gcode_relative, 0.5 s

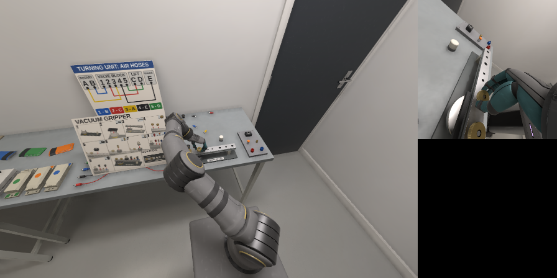R 504 88 935, 0 0 -100, -35 -94 0, 21, tips 13 20 104, 18 54 105, 4 54 105. Base. Camera 18 142 1517, 68 -15 -72, -21 -98 0

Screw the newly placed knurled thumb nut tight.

G91 G1 X0.0 Y-0.2 Z0.6 A0.2 B0.1 C14.3 S24.1
M100 (thumb) -1.3 -10.4 2.0
M100 (index) 0.8 8.7 2.2
M100 (middle) 0.0 5.5 1.5
